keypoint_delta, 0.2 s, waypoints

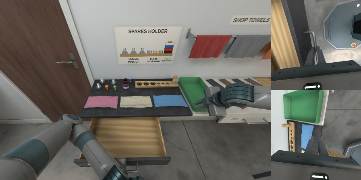R 364 484 391, 0 87 50, 0 50 -87, 18. L -66 721 121, 0 97 26, 2 26 -97, 12. Base. Head 0 42. Camera 1434, 0 67 74, 100 0 0

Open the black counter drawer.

R500500500500500500500500500 L499499492499498511500504489 B500500500
